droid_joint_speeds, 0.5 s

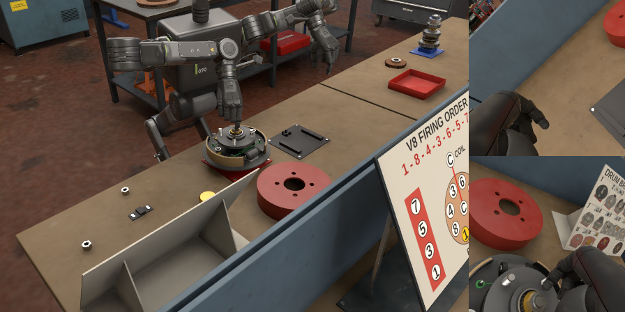R joints 124 34 -104 122 75 -93 111, 455 -129 971, 1 0 -100, 90 -44 1, 17, tips 14 24 124, 15 69 126, 6 43 73, -10 41 64, -22 40 58. L joints 133 68 -98 128 84 -84 60, 422 260 1043, 0 0 -100, -100 -2 0, 31, tips 15 -15 125, 15 -78 125, 6 -43 74, -10 -40 66, -22 -39 60. Torso joints 212. Base. Camera 1393 -738 1639, -69 44 -58, 55 83 -3

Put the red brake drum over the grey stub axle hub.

[0.01, 0.00, 0.02, -0.01, 0.02, -0.01, -0.02, 0.83, 0.000, 0.000, 0.000, 0.000, 0.000, 0.000, 0.000, 0.001, 0.002, 0.000, 0.000, 0.004, 0.000, 0.000, 0.000, 0.00, 0.00, 0.00, 0.00, 0.00, 0.00, 0.00, 0.68, 0.000, 0.000, 0.000, 0.000, 0.000, 0.000, 0.000, 0.000, 0.000, 0.000, 0.000, 0.000, 0.000, 0.000, 0.000, 0.000, 0.000, 0.000, 0.000]
